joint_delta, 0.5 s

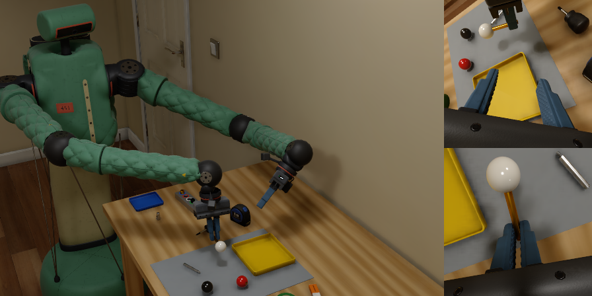R joints 88 -11 -93 48 77 -79 64, 949 302 65, 25 -2 -97, -7 -100 0, 8. L joints 62 47 -40 66 -77 91 -114, 945 468 142, 11 -70 -70, -77 38 -51, 50. Torso joints 586. Camera 2347 -206 1117, -84 32 -44, 37 93 -2

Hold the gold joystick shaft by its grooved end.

R498581514625500550345492 L501500500499500501499500
